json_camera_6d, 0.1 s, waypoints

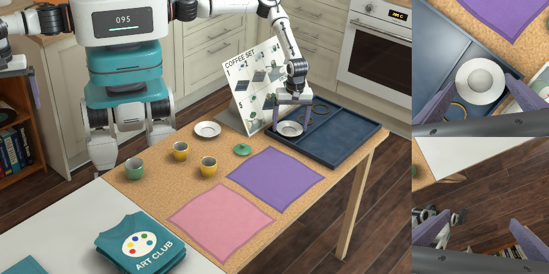R -592 -92 1530, -1 80 61, -96 16 -22, 128. L 320 -37 1892, -1 80 61, -100 1 -2, 103. Base. Camera 1931, 1 -80 -61
{"right": {"position": [-0.592, -0.092, 1.530], "rotation": [0.268, 0.585, -0.765, -0.964, 0.157, -0.217], "gripper": 0.128}, "left": {"position": [0.320, -0.037, 1.892], "rotation": [0.019, 0.606, -0.795, -1.000, 0.007, -0.019], "gripper": 0.103}, "base": [0.000, 0.000, 0.000]}

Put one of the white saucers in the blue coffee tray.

{"right": {"position": [-0.592, -0.092, 1.530], "rotation": [0.268, 0.585, -0.765, -0.964, 0.157, -0.217], "gripper": 0.128}, "left": {"position": [0.320, -0.038, 1.892], "rotation": [0.022, 0.604, -0.796, -1.000, 0.011, -0.019], "gripper": 0.110}, "base": [0.000, 0.000, 0.000]}
